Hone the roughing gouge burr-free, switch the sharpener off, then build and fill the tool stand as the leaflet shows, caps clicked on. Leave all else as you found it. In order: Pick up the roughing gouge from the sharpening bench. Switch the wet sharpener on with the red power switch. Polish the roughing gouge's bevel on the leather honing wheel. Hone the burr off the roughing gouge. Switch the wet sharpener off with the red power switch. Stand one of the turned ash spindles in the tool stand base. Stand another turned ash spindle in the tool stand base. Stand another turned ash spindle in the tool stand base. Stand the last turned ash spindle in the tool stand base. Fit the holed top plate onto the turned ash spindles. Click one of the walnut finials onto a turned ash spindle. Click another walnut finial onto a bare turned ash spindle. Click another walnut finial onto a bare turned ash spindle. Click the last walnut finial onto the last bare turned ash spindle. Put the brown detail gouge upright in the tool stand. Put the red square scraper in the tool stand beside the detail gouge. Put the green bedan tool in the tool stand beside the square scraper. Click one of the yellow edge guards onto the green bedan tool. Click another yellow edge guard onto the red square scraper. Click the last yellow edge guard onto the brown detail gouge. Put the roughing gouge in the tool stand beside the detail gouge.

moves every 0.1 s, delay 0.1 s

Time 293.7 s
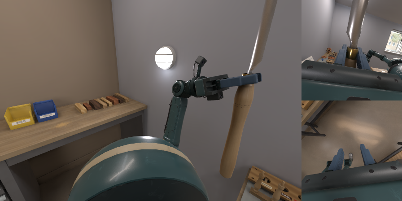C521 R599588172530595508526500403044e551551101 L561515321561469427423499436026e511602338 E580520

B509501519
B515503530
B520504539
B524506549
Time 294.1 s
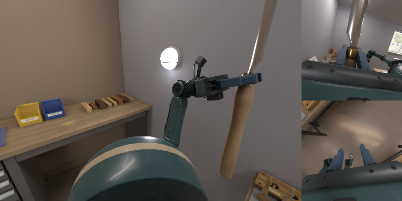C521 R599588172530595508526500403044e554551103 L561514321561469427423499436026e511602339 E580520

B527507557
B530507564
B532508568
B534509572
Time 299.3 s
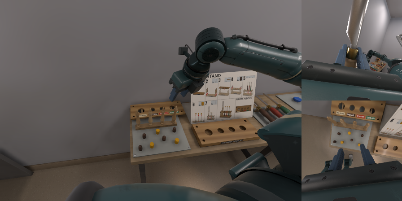C543 R524580338484595527586500550044e605542309 L390507262555469578582499442026e387594210 E475542

R500519500e500520500 L500518500e499519500
R500519500e500520500 L500518500e499519500
R500519500e500520500 L501519500e499519500
R500520500e500521500 L501519500e499520500
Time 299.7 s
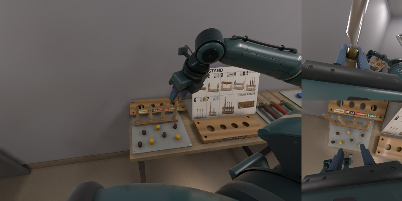C543 R524580338484595527586500550044e605542309 L390507262555469578582499442026e387594210 E475542

R501516500e500520500 L500515500e496516500
R501509500e499514501 L500508500e495510500
hold
hold
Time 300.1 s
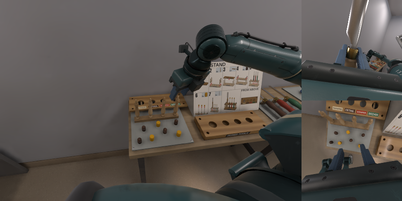C543 R524578338484595527587500550044e605541309 L390505262555469578582499442026e386592210 E475542

L501499500
hold
hold
R505511513496505499500
R510521527492510497500
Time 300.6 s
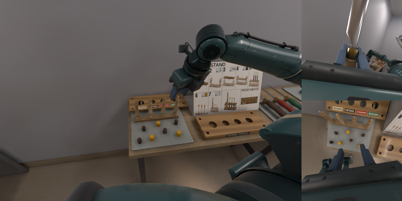C543 R524579339485595526587500549044e604542310 L390505262555469578582499442026e386592210 E475542

R512525533490512496500
R512524532490513497500
R511524531491513497500
R511523531491512497500
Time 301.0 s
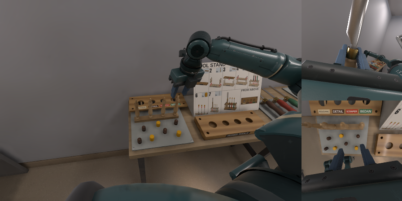C543 R529589353493599513595502532044e599545314 L390505262555469578582499443026e386592210 E475542

R511524532490512496500
R510521529492511497500
R506513517495507498500
R503504505
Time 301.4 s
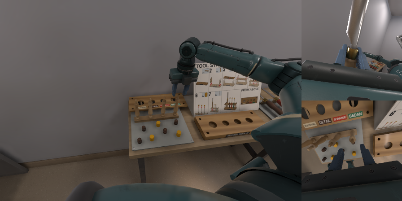C543 R534599365500600500599500515044e592548319 L390505262554469578582499443026e386592210 E475542

hold
R500499500
hold
hold
hold
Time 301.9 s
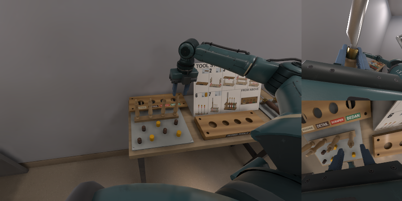C543 R534600366500600500599500514044e592548319 L390505262555469578582499442026e386592210 E475542

R500499500
hold
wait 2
R499520501
R498538501
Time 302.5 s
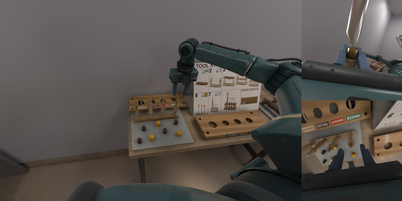C543 R534600366500600500599500514044e592549319 L390505262555469578582499442026e386592210 E475542

R499538500
R501527500e499505500
R501515500
hold
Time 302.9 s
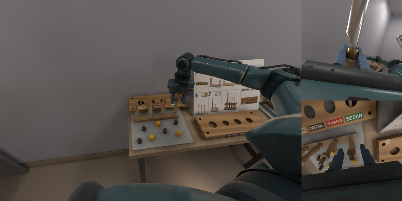C543 R533615366500600499599500514044e591552319 L390505262555469578582499442026e386592210 E475542

hold
R500500500501500500460
R500500500500500500460
R500500500500500500460
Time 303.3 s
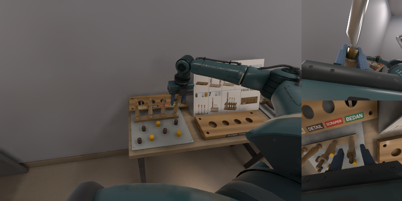C543 R533615366500600500599500514038e591552319 L390505262555469578582499442026e386592210 E475542

R500499500500500500466
hold
hold
R500498500
